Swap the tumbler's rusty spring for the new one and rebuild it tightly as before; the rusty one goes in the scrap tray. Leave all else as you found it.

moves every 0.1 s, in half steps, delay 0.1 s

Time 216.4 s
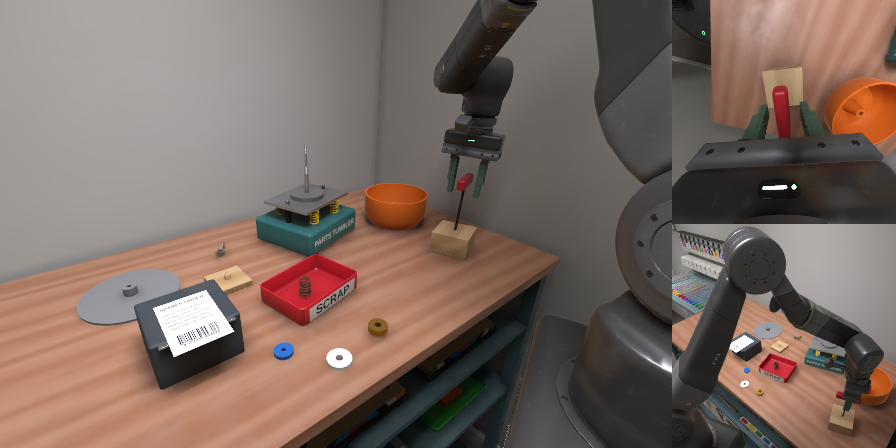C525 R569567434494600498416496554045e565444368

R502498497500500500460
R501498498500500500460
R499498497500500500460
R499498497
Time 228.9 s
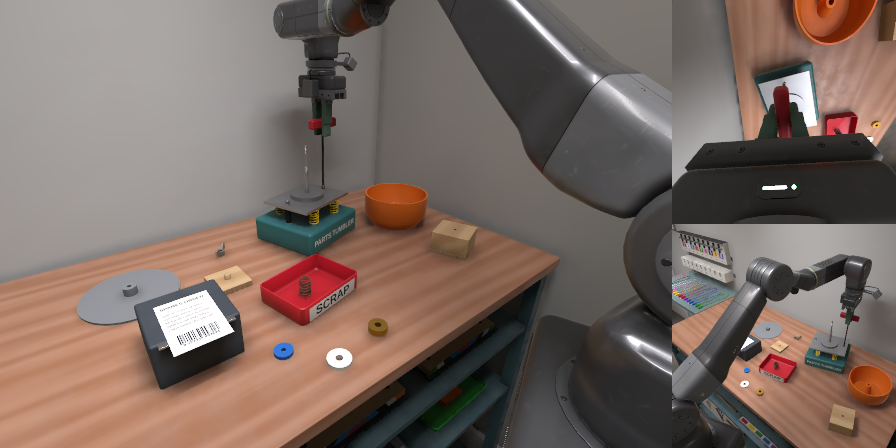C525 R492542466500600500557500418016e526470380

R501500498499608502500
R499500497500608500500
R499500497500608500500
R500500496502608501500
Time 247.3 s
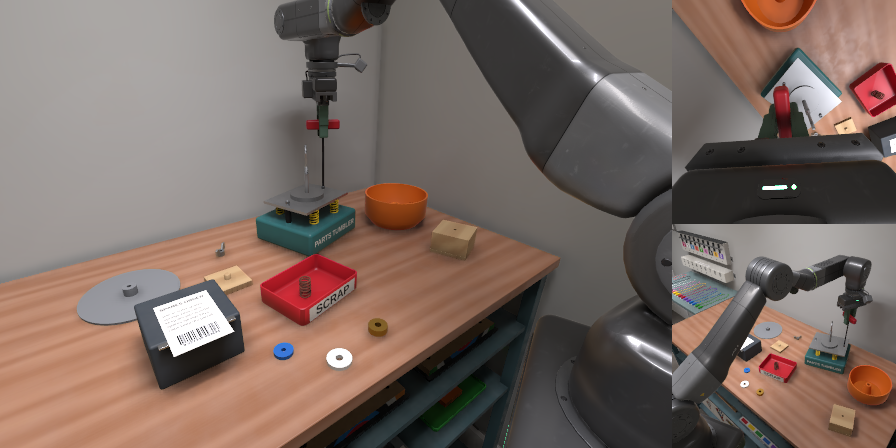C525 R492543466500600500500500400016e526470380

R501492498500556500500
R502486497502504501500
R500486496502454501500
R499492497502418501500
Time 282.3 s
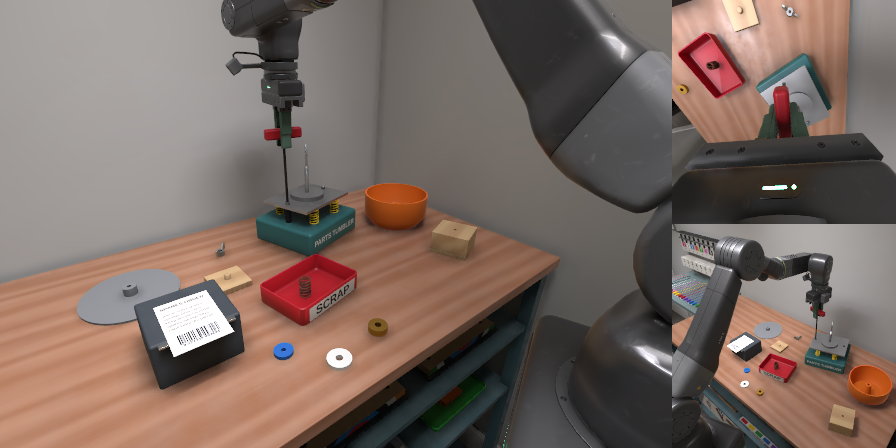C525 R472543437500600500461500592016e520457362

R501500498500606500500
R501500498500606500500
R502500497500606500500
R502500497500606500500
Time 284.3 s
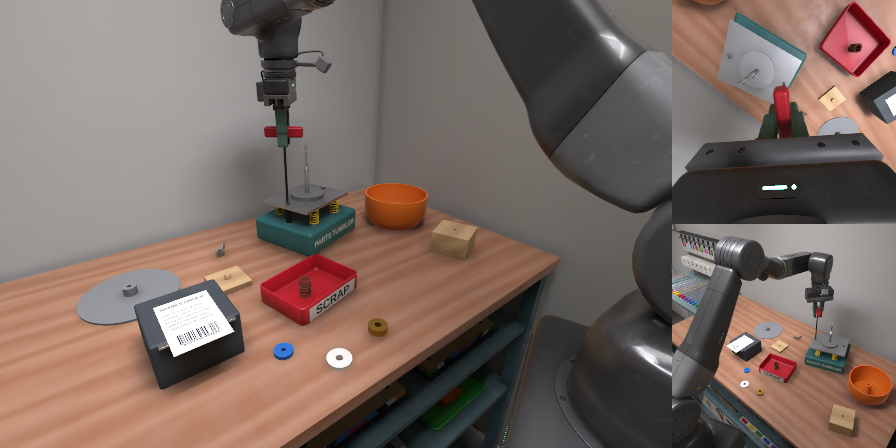C525 R472541438500600500511500401016e520456362

R502498497500398500500
R501500498501396498500
R501500498501396498500
R499498497500396500500
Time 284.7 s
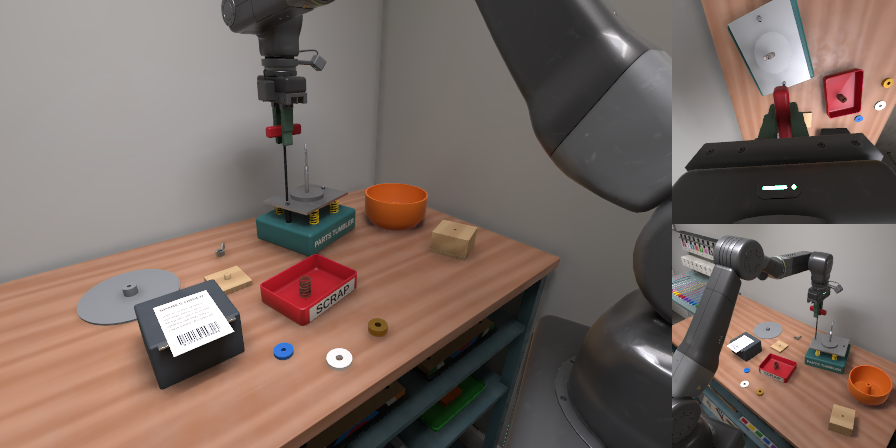C525 R473541437500600500578500438016e520456362

R499498497500394500500
R501498498500394500500
R501498498500396500500
R501498498500396500500
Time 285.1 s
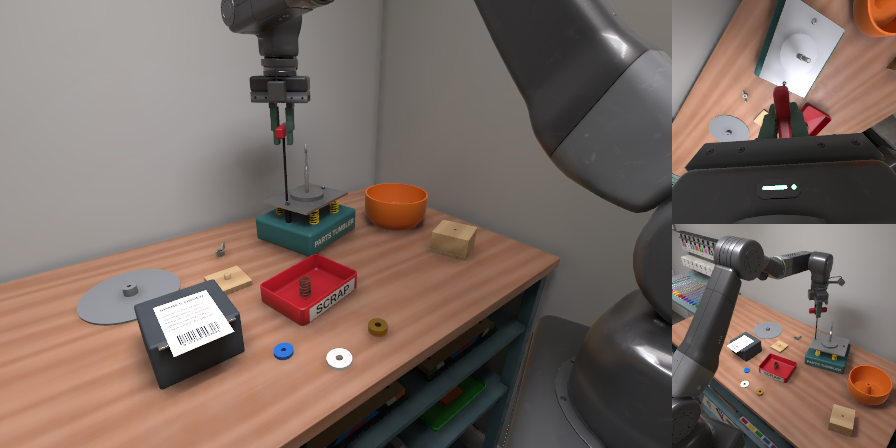C525 R472541437500600500599500513016e520456362

R502498497500396500500
R502498497500394500500
R501498498502394501500
R501498498502396501500
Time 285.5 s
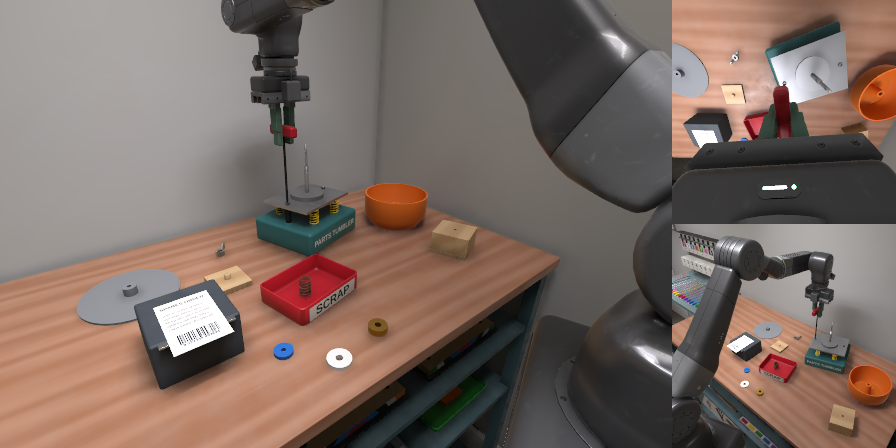C525 R472541437500600500559500581016e520456362

R502498497501396498500
R502498497501396498500
R499498497500396500500
R501498498500394500500
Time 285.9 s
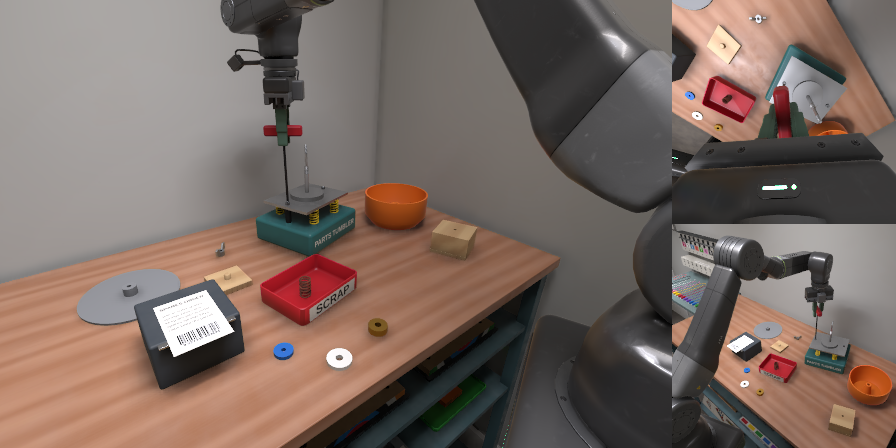C525 R472541437500600500483500599016e520456362

R501500498500394500500
R501498498502396501500
R501498498502396501500
R502498497500396500500
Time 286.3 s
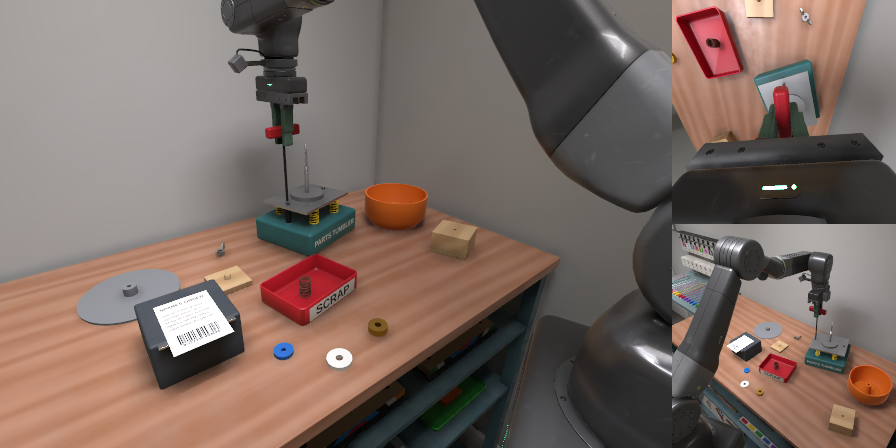C525 R472541437500600500423500564016e520456362

R502498497500394500500
R501498498500394500500
R501498498500396500500
R502500497500402500500
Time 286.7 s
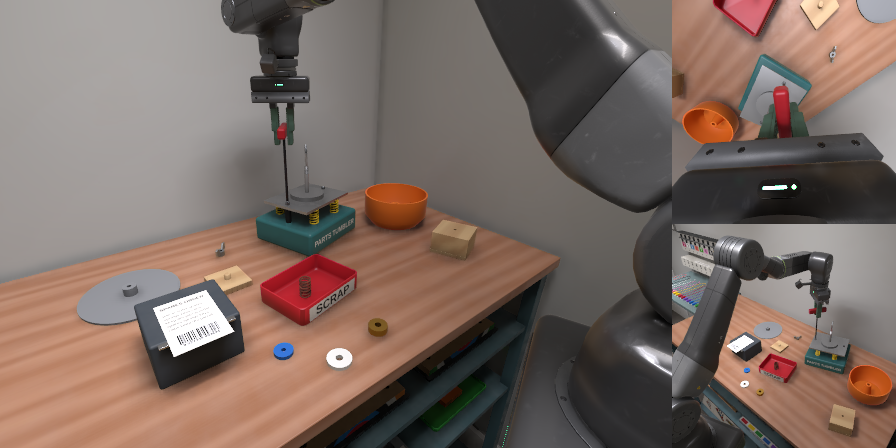C525 R472542437500600500401500489016e520456362

R502504497502440501500
R501508498502480501500
R501506498
hold
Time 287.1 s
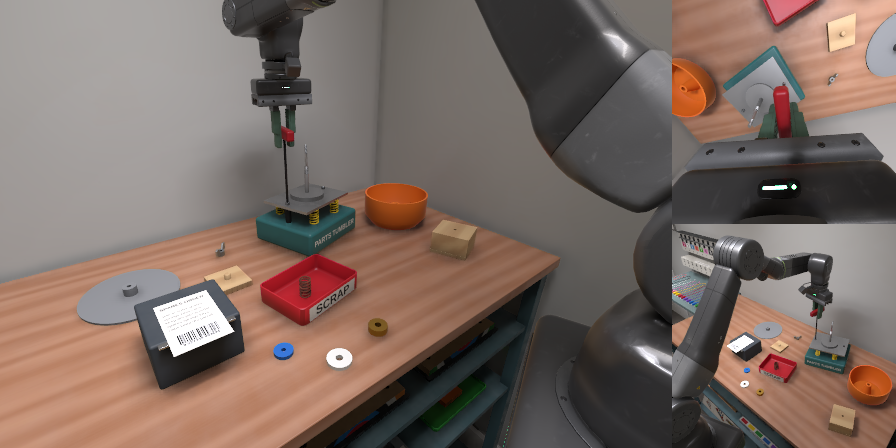C525 R473543437500600500411500453016e520456362

R501500498500500500500
hold
R501500498500508500500
R501500498500544500500
R499500497500582500500
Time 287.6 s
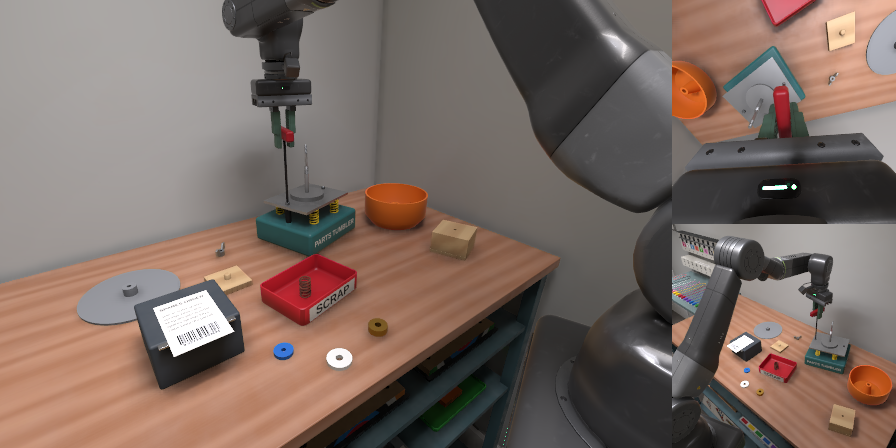C525 R473543437500600500409500460016e520456362

R499500497500600500500
R501500498500604500500
R501500498500604500500
R501500498500604500500
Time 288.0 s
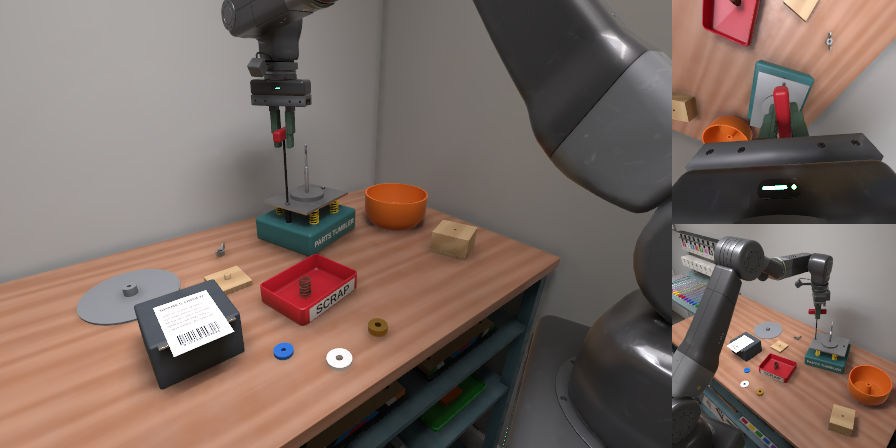C525 R472543437500600500409500541016e520457362

R501500498500604500500
R501500498500604500500
R501500498500604500500
R501500498500602500500
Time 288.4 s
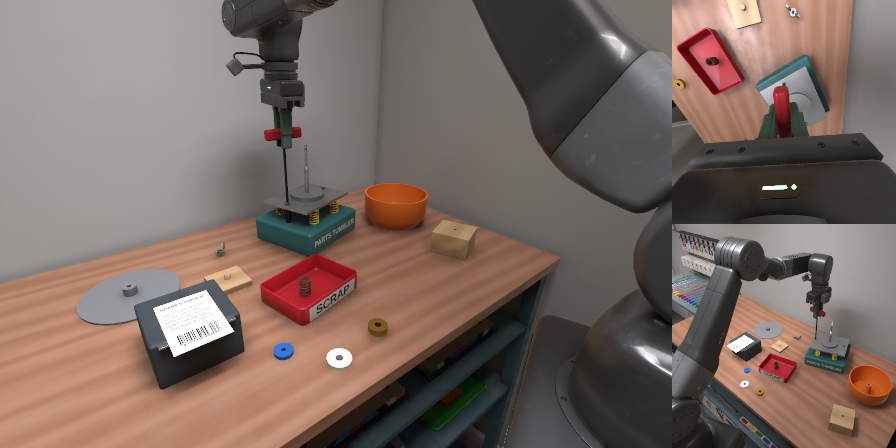C525 R472543437500600500456500590016e520457363

R501500498500602500500
R501500498500604500500
R502500497500604500500
R502500497500602500500
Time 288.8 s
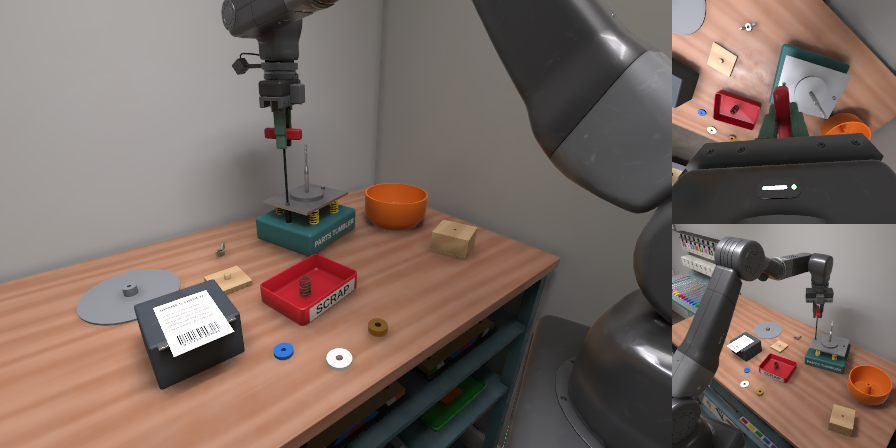C525 R472543438500600500542500591016e520457362

R501500498500602500500
R501500498500602500500
R501500498500602500500
R501500498500602500500
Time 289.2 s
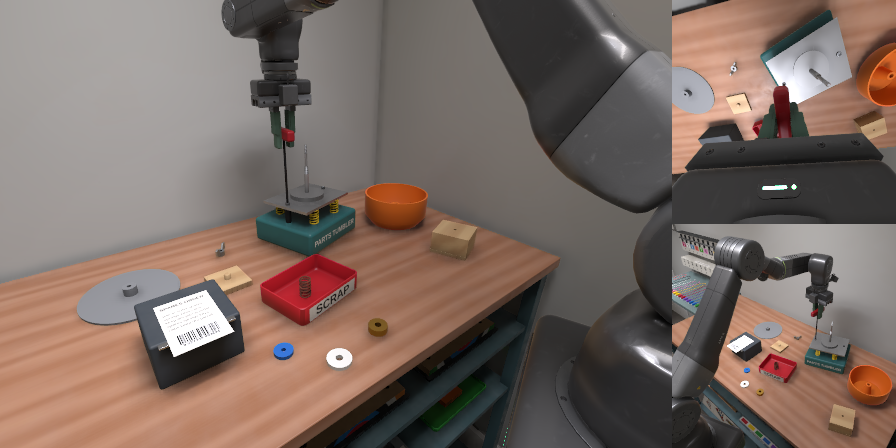C525 R472543437500600500594500535016e520457362

R501500498500602500500
R501500498500602500500
R501500498500602500500
R502500497500604500500
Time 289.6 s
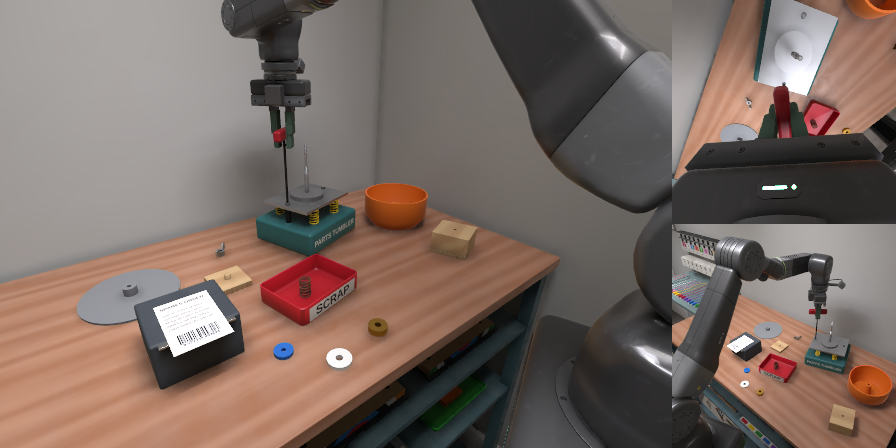C525 R472543438500600500591500458016e520457363

R502500497502604501500
R502500497502594501500
R501500498500558500500
R501500498500520500500
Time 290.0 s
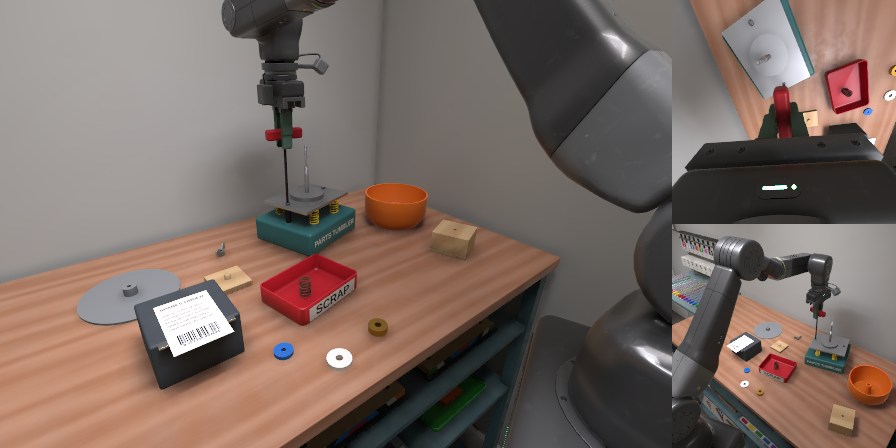C525 R473543437500600500550500413016e520456362

hold
R501500498500500500500
hold
R501500498500506500500
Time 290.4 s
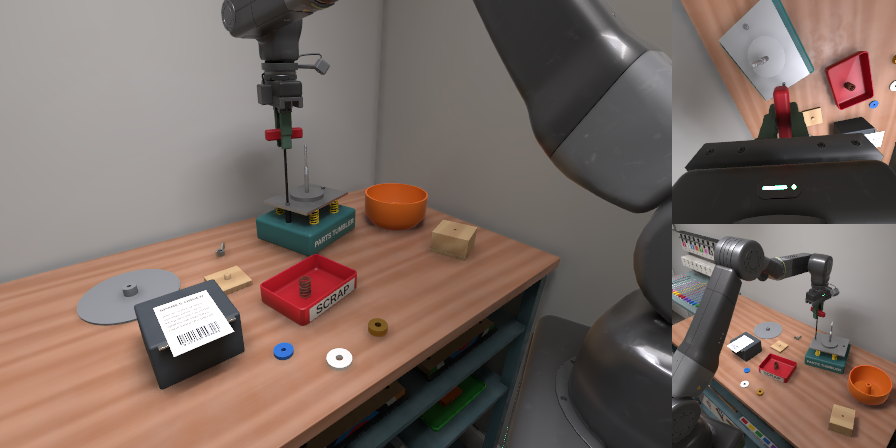C525 R473543437500600500546500411016e520457362

R501500498500540500500
R501500498500576500500
R501500498500592500500
R502500497502594501500
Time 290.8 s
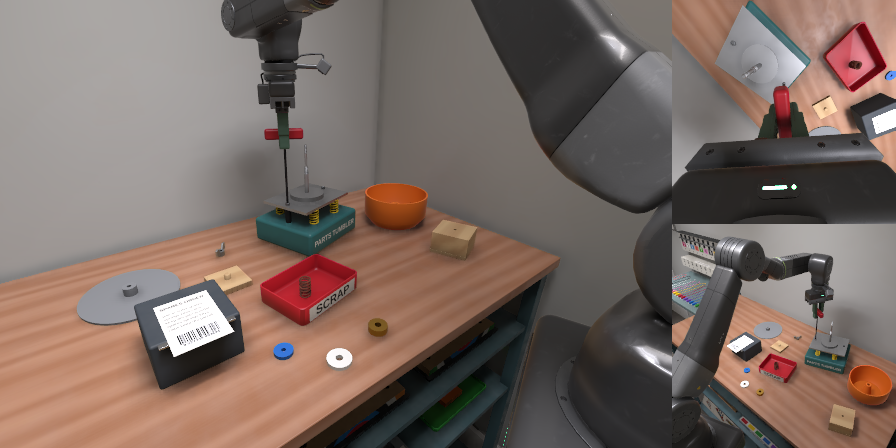C525 R472543438500600500500500400016e520457363

R502500497502596501500
R501500498500590500500
R501500498500556500500
hold
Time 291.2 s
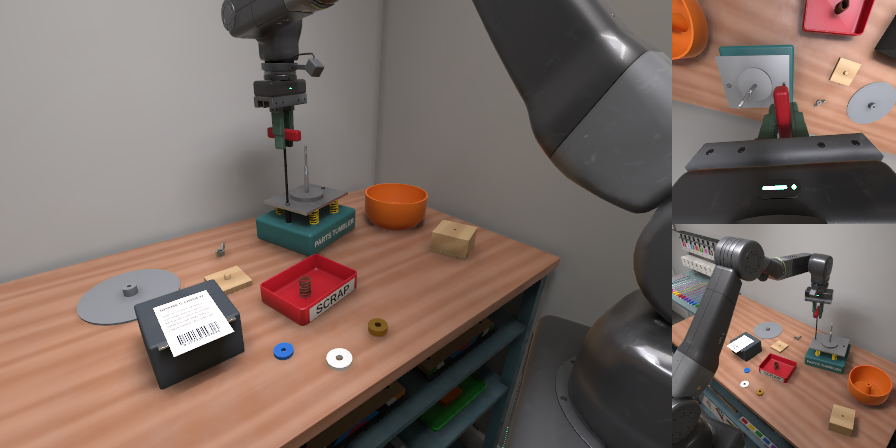C525 R472543437500600500443500418016e520457362

hold
hold
R501500498500488500500
R501498498500478500500
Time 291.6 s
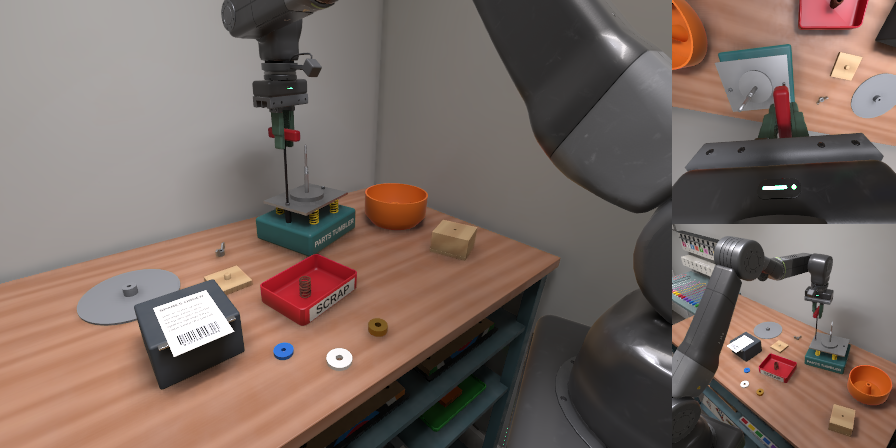C525 R473543437500600500445500416016e520457362

R501492498500484500500
R501486498500488500500
R501488498500460500500
R501494498500426500500
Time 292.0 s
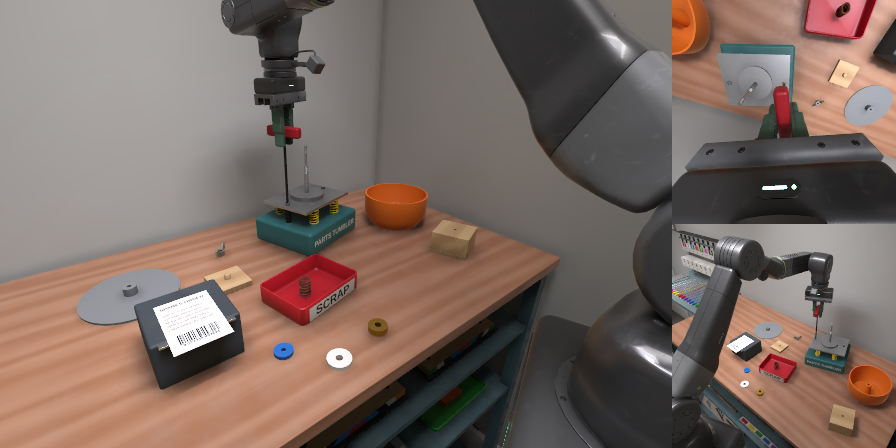C525 R473542437500600500463500407016e520456362

R501498498500412500500
R502498497500410500500
R502500497500410500500
R499498497500410500500
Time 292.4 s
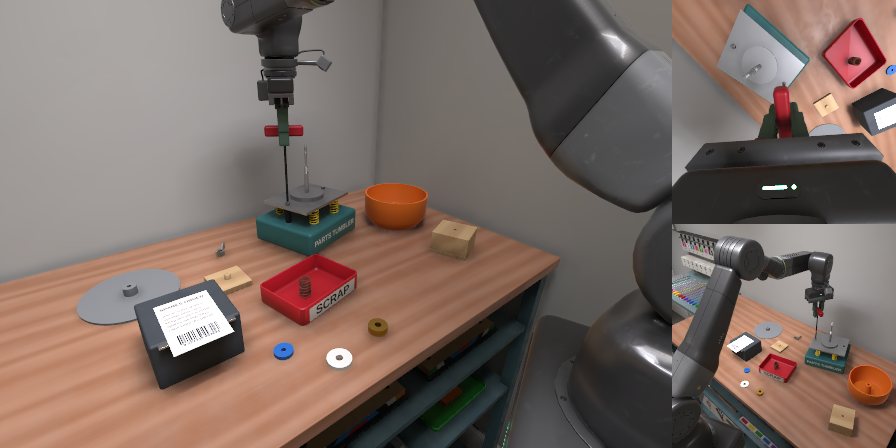C525 R473542437500600500530500405016e520456362

R499498497500410500500
R501498498500408500500
R501498498500408500500
R501500498500410500500
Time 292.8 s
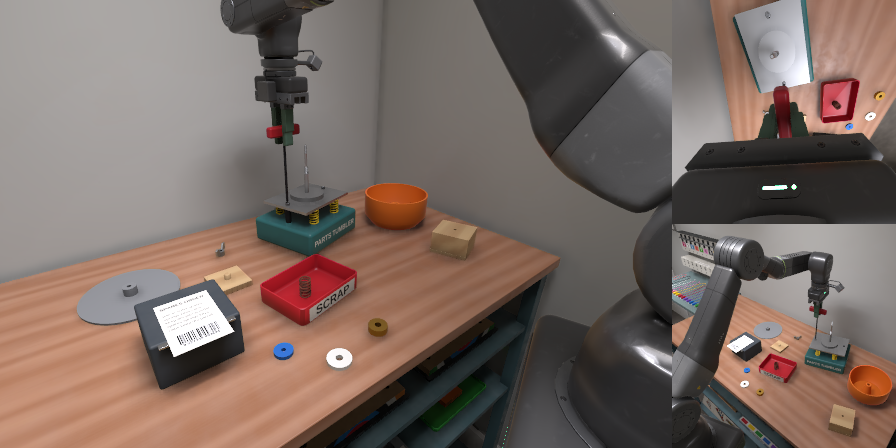C525 R472542438500600500579500439016e520456362

R502500497500410500500
R502500497500416500500
R501504498500448500500
R501508498500482500500
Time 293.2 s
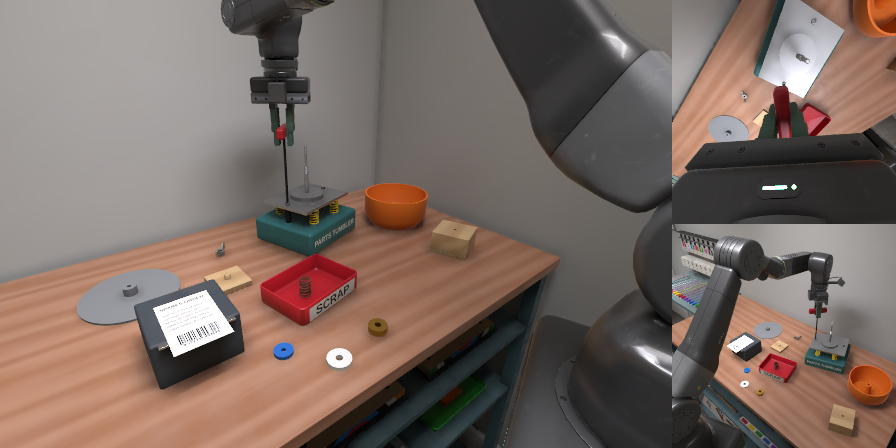C525 R472542437500600500600500500016e520457362

R501506498
hold
hold
R501500498500538500500
R501500498500578500500
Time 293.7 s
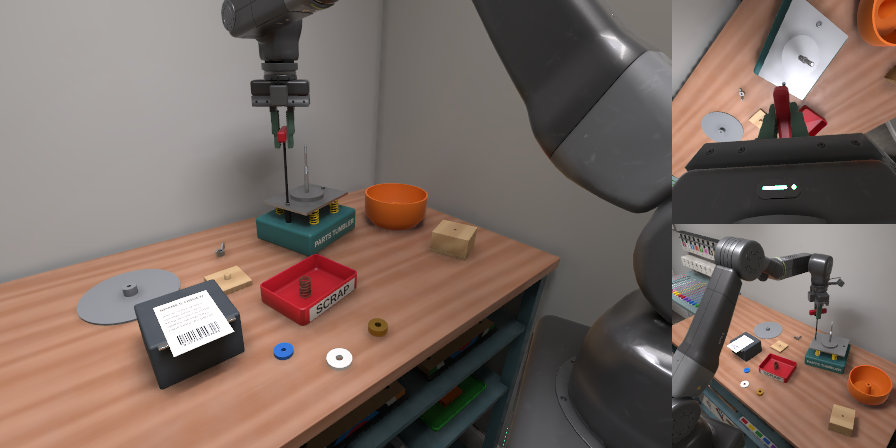C525 R472543438500600500600500501016e520457362

R501500498500590500500
R502500497500590500500
R502500497500590500500
R502500497500584500500
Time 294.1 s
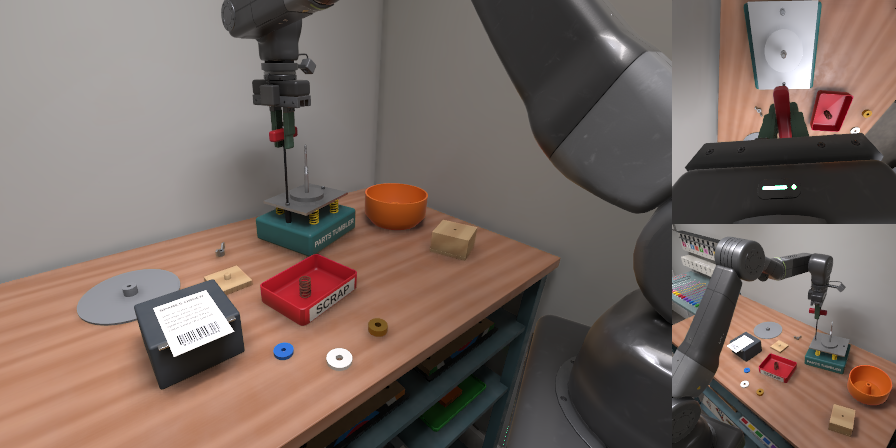C525 R473543438500600500577500436016e520457362

R501500498500552500500
R501500498500520500500
hold
hold
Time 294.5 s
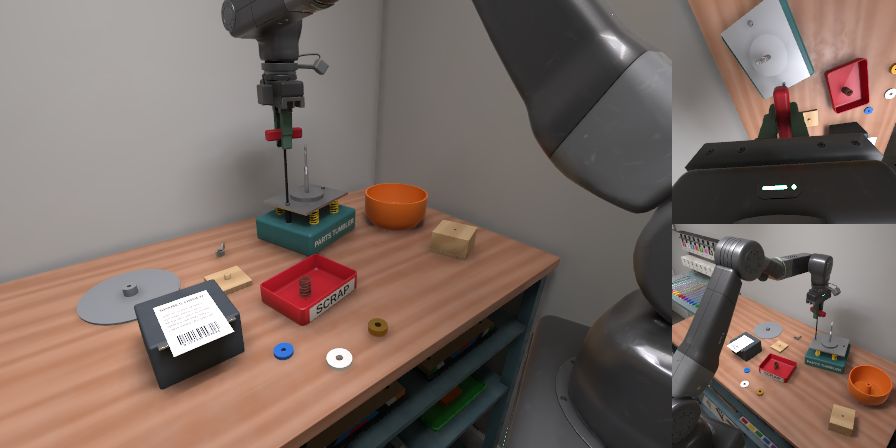C525 R473543437500600500552500415016e520457362

R501500498500528500500
R501500498500556500500
R501500498500566500500
R502500497502562501500
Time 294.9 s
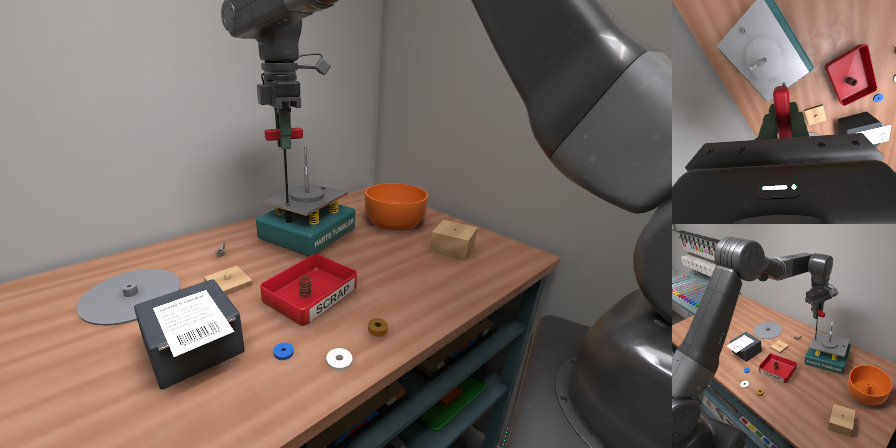C525 R472543438500600500534500406016e520457363

R502500497502540501500
R501500498
hold
R501500498500502500500
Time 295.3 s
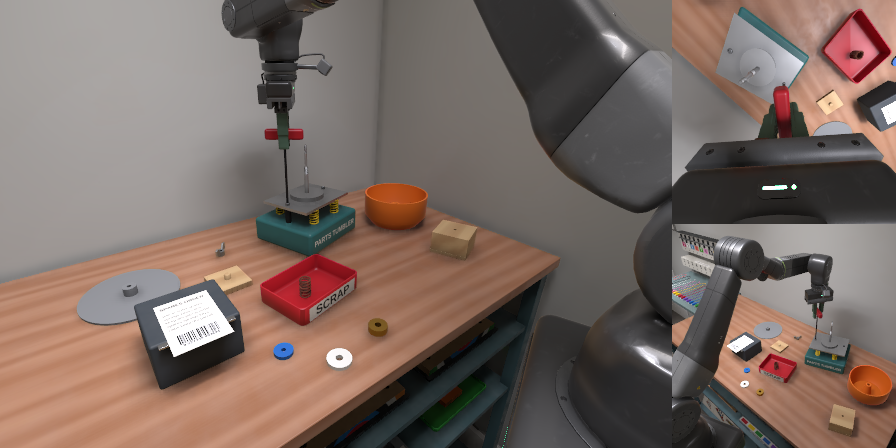C525 R473543437500600500505500400016e520457362

R501500498500500500500
R501500498500488500500
R501496498500478500500
R501476498500482500500
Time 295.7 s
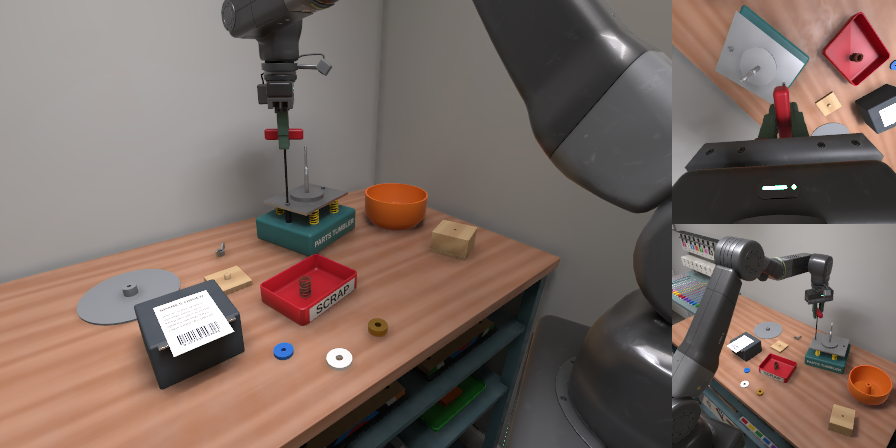C525 R473543437500600500513500401016e520457362

R501454503500486500500
R497450526500464500500
R492462555500438500500
R501478579500418500500
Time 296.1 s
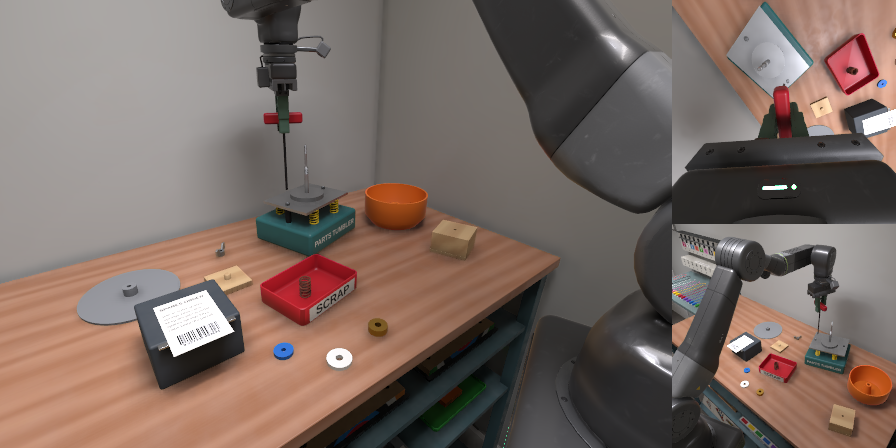C525 R472534444500600500540500408016e519460366

R519488587500408500500
R547496580500406500500
R566506565502406501500
R567518543502416501500
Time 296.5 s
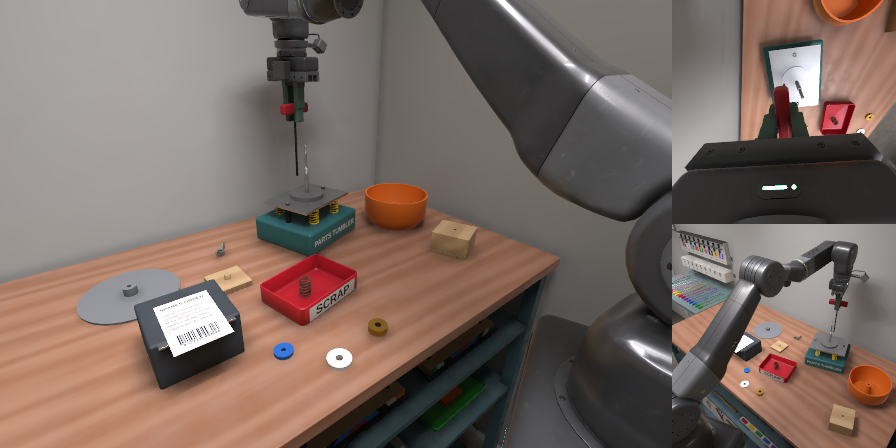C525 R478533460500600500586500449016e519470376

R555524525500432500500
R530516508500462500500
R510504499501488498500
R502498497
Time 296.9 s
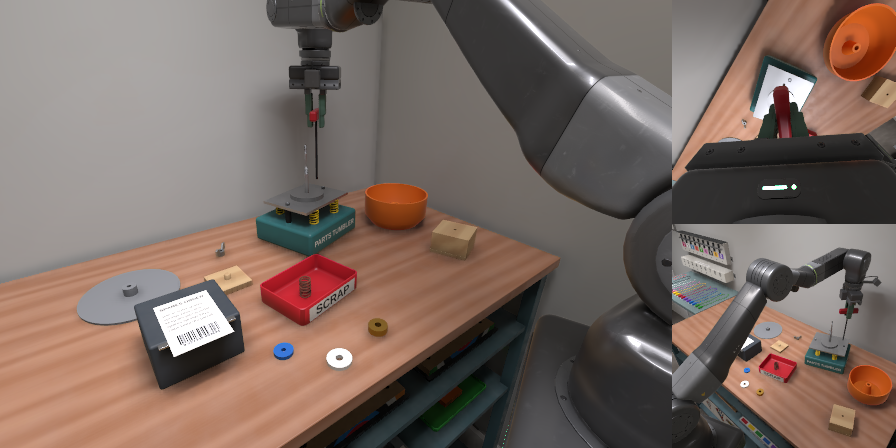C525 R488537465500600500599500488016e524471380

hold
R504500498
R513506498
R520514498
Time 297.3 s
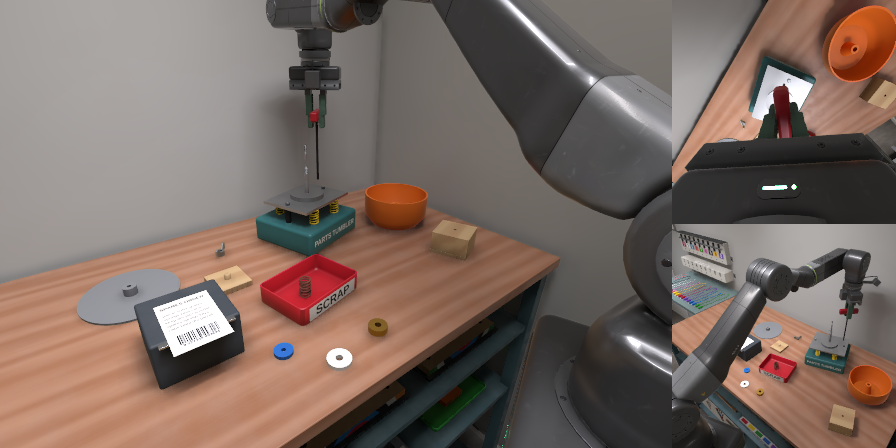C525 R489538466500600500599500488016e525471380

R518516497
R509514496
R502514497
R501514498
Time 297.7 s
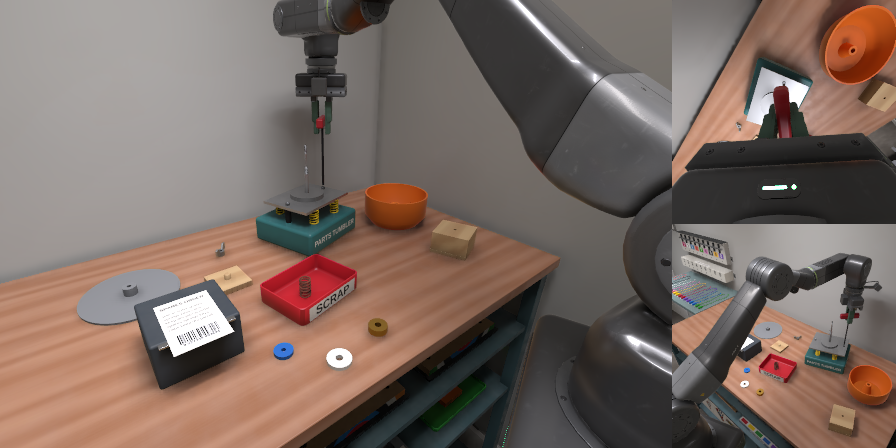C525 R491542466500600500599500488016e526470380

R501508498
hold
R500500496
hold
R500500496500504500500
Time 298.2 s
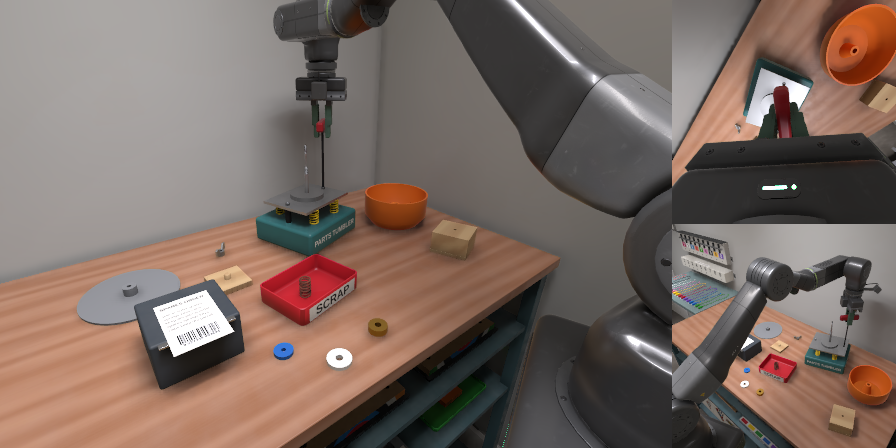C525 R491543466500600500599500488016e526470380

R501500498499528502500
R501500498499554502500
R502500497500566500500
R500500496500566500500
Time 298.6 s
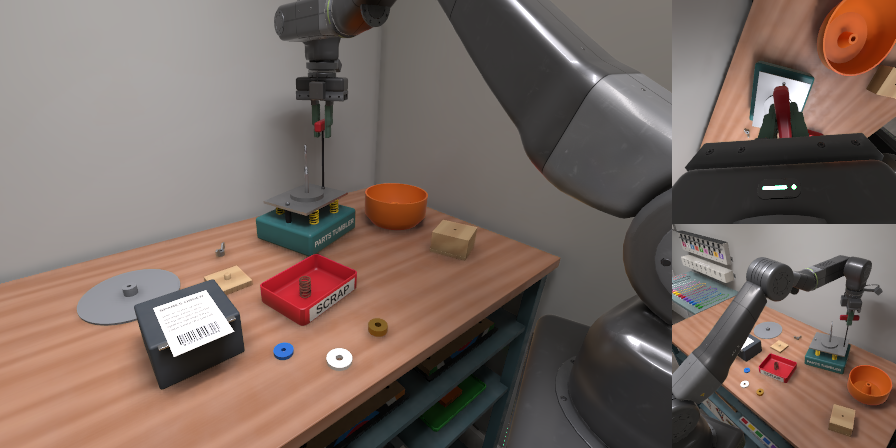C525 R492543466500600500592500462016e526470380

R501500498500542500500
R501500498500516500500
hold
hold
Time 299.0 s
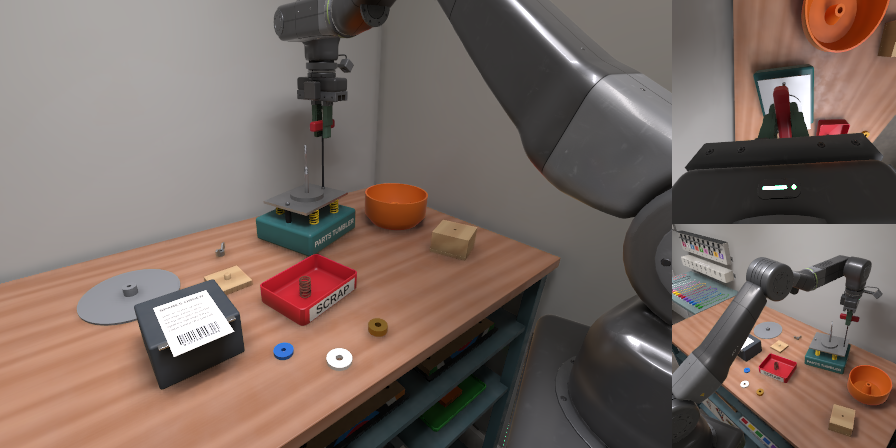C525 R492543466500600500581500441016e526470380

R502500497500540500500
R502500497500580500500
R501500498500592500500
R501500498500588500500
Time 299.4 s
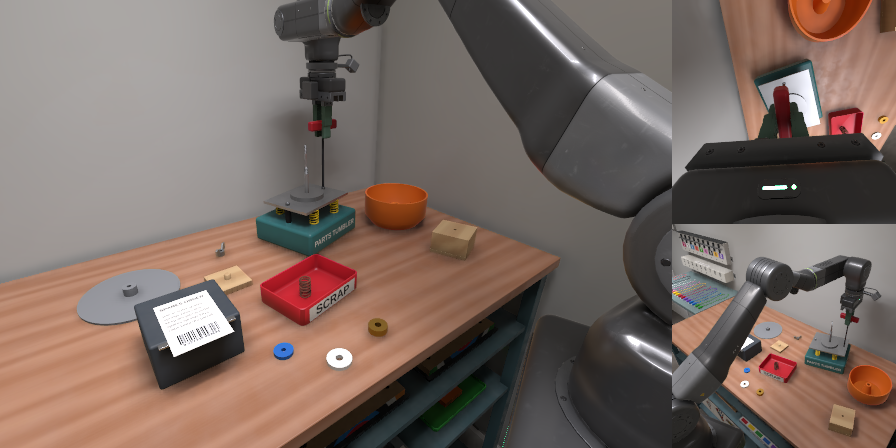C525 R492543466500600500553500415016e526470380

R502500497500556500500
hold
hold
R501500498500504500500
